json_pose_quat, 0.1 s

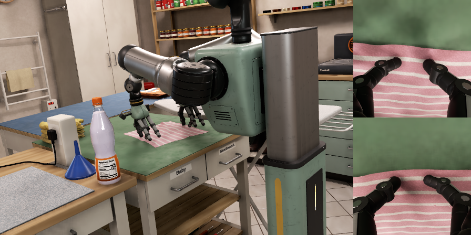R 578 -279 877, 3 9 -100, -97 23 -1, 31, tips 0 -25 144, 23 103 129, 0 24 146, -23 102 129. L 635 -46 878, -1 -9 -100, 97 -24 1, 30, tips 0 25 145, 23 -103 129, 0 -23 146, -23 -103 129. Base. Camera -626 1034 1347, 67 -70 -24, -73 -67 -10
{"right": {"position": [0.578, -0.279, 0.877], "rotation": [0.041, -0.619, 0.784, 0.026], "gripper": 0.031, "thumb": [0.000, -0.025, 0.144], "index": [0.023, 0.103, 0.129], "middle": [0.000, 0.024, 0.146], "ring": [-0.023, 0.102, 0.129]}, "left": {"position": [0.635, -0.046, 0.878], "rotation": [0.030, 0.786, 0.616, -0.031], "gripper": 0.030, "thumb": [0.000, 0.025, 0.145], "index": [0.023, -0.103, 0.129], "middle": [0.000, -0.023, 0.146], "ring": [-0.023, -0.103, 0.129]}, "base": [0.000, 0.000, 0.000]}

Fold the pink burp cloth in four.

{"right": {"position": [0.578, -0.278, 0.873], "rotation": [0.040, -0.619, 0.784, 0.027], "gripper": 0.012, "thumb": [0.000, -0.015, 0.141], "index": [0.023, 0.098, 0.134], "middle": [0.000, 0.009, 0.141], "ring": [-0.023, 0.097, 0.134]}, "left": {"position": [0.635, -0.046, 0.872], "rotation": [0.029, 0.787, 0.616, -0.032], "gripper": 0.029, "index": [0.023, -0.102, 0.130], "ring": [-0.023, -0.102, 0.129]}}
